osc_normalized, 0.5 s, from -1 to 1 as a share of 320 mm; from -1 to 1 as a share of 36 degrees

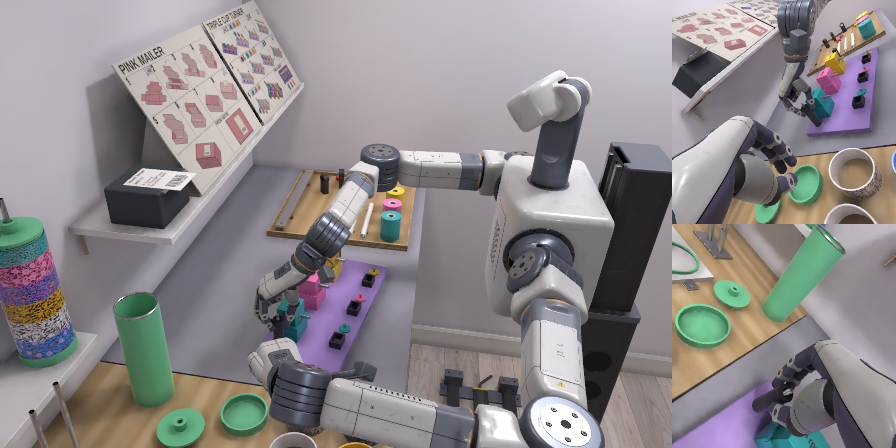R 567 196 100, 1 3 -100, 93 36 2, 14, tips 14 31 124, 24 59 126, 6 59 125, -10 43 56, -22 42 51. L 490 424 172, 17 -29 -94, -47 81 -34, 5, tips 15 -37 124, 24 -57 125, 6 -56 126, -10 -40 66, -22 -39 60. Base. Camera 290 1060 861, 15 -85 -50, -98 -18 1

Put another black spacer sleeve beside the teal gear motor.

[0.000, 0.000, -0.016, 0.000, 0.000, 0.000, 1.00, -0.002, -0.021, 0.006, 0.000, 0.010, 0.002, -0.002, 0.005, 0.002, 0.000, 0.000, 0.000, 0.000, 0.000, 0.000, 0.000, 0.000, 0.000, 0.000, 0.000, 0.000, 0.90, 0.000, 0.000, 0.000, 0.000, 0.000, 0.000, 0.000, 0.000, 0.000, 0.000, 0.000, 0.000, 0.000, 0.000, 0.000, 0.000, 0.000, 0.000]
